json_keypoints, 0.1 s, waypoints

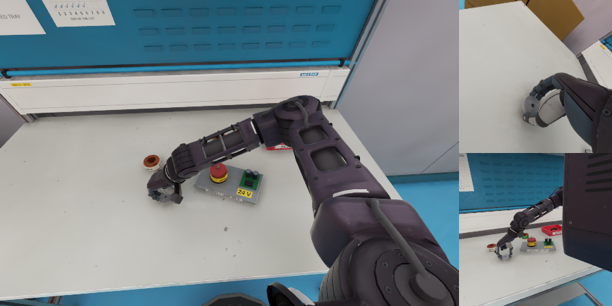R 481 -8 18, 0 0 -100, 62 78 0, 31, tips 13 16 104, 21 59 105, 5 61 105, -8 33 49, -18 33 44. Base. Head -28 48. Camera 121 -39 555, 59 -31 -74, -47 -88 0
{"arm": {"points": [481.2, -8.0, 138.4, 465.0, -28.4, 18.5, 497.1, 11.8, 18.4], "thumb": [12.6, 16.0, 104.4], "index": [20.6, 59.0, 105.5], "middle": [4.9, 61.0, 104.9], "ring": [-7.8, 33.3, 49.0], "little": [-17.7, 33.1, 44.1]}, "base": [0.0, 0.0, 0.000], "head": [-0.489, 0.837]}

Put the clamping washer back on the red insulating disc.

{"arm": {"points": [479.7, -40.3, 201.0, 467.8, -55.4, 81.1, 491.1, -26.0, 80.9], "thumb": [13.4, 29.3, 101.6], "index": [18.6, 50.0, 103.5], "middle": [5.2, 54.0, 102.9], "ring": [-7.8, 34.3, 47.5], "little": [-17.8, 34.6, 42.8]}, "base": [0.1, -0.1, 0.001], "head": [-0.478, 0.836]}
